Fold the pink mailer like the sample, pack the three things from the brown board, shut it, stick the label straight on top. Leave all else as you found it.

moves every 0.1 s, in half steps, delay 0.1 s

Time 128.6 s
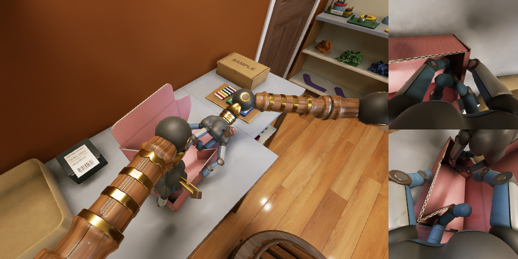C550 R496641335431546444438501578195t500423679i572500679m499637663r526500613e646600351 L469646304475596488512491401014t500521685i513500679m501487678r527501612e453560215

Rt500510499r498499502
Rt500513499r499500501 Lt500494498r499499502
Rt500516500 Lt500491497
Rt500519499i498500500r501500500 Lt500490496r498498503
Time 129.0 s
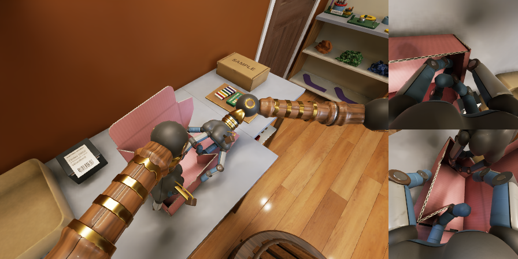C550 R495641332428545448442501581195t500422678i572500679m499637663r525500614e649602348 L468646302474596490507492401014t500521685i513500679m501487678r527501612e452559213

Rt500521500i490500502
Rt500522499i494500503r502500499 Li497501499m499503499
Rt500523499i494500503 Lt500490496r498500504
Rt500523498i493500503
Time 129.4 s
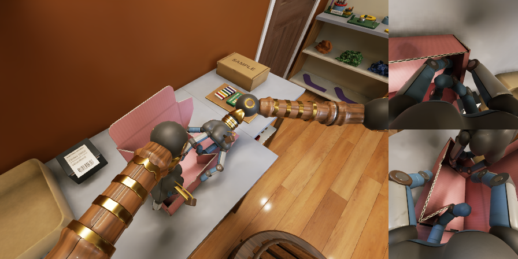C550 R496641332428545447441501581194t500425679i566500680m499638661r526500614e648602348 L467646302474596490508492401014t500520685i513499679m501487678r526499612e452559213

Rt500523497r499500500
Rt500522495i493500502
Ri493500502
Rt500521495i493500502
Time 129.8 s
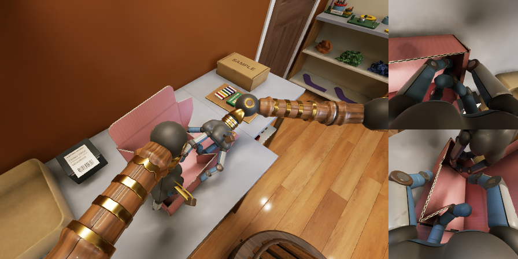C550 R496641332428545447441501581194t500425679i560500684m499639661r526500613e648602348 L467646302474596490507492401014t500520685i513499679m501487679r526499612e452559212

hold
hold
hold
L501490501e497490508
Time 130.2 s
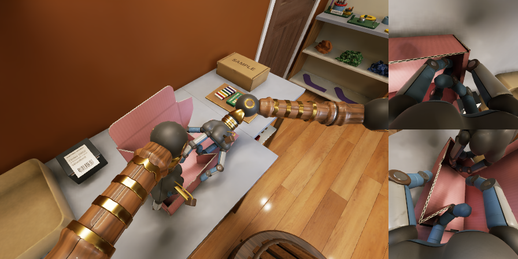C550 R495641332428545447441501581195t500425678i553500685m499639661r526500613e648602348 L467646302474596490507492401014t500520685i513499679m501487679r526499612e452559212

L501482501
L501484501
L503492500
hold
